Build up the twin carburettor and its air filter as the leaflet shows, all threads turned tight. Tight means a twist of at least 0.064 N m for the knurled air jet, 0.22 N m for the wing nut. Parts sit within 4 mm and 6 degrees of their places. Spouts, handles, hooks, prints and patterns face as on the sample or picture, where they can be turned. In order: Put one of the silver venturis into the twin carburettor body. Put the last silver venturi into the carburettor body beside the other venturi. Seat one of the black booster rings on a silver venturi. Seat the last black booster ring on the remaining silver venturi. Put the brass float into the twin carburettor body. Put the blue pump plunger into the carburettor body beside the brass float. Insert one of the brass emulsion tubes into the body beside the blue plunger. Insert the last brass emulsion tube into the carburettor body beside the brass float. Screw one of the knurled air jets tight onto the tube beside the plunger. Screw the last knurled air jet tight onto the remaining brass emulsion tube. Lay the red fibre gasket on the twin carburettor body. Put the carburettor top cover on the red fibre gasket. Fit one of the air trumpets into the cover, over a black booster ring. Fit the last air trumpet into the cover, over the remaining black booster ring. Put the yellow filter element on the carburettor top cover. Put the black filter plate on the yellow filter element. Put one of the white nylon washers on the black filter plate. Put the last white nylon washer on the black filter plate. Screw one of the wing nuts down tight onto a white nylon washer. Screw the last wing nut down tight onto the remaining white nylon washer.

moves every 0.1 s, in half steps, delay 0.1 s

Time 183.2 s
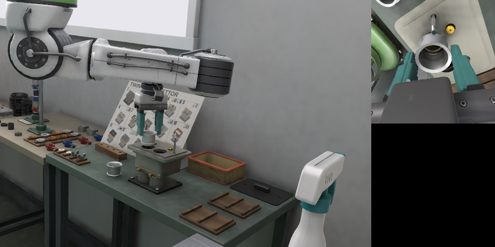C514 R478585544500600500587500549051e517524467

hold
R500500500
hold
R499504498
R501508497
R502508499
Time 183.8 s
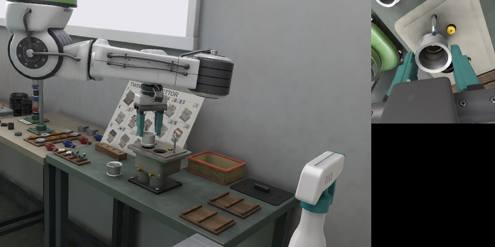C514 R478586543500600500587500549051e517525467

R500508500
R500508500
R500508500
hold
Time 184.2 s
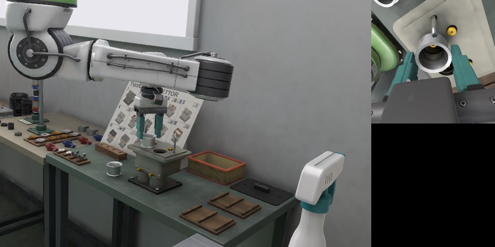C514 R478588543500600500587500549051e517526466

hold
R500500500500500500510
R500500500500500500507
hold
hold
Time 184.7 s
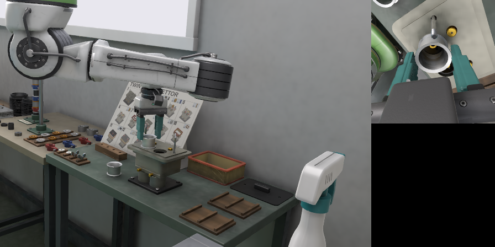C514 R478588543500600500587500549051e517527466

hold
hold
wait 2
R497476499500500500505
R488454495e503464501
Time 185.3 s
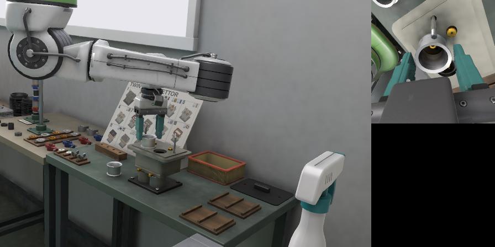C514 R478588543500600500587500549058e517527466

R462448487
R434460483500496500500
R415482495500484500500
R409504512500472500500
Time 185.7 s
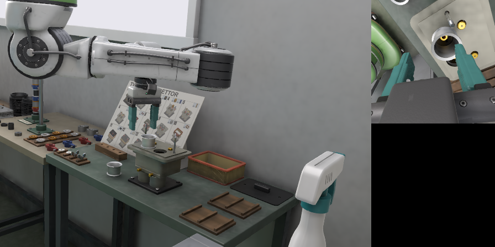C514 R471579541500600500587500550063e517520468

R422536527498466501500
R444562534500464500500
R461580535500470500500
R471586534501478502500e482550541
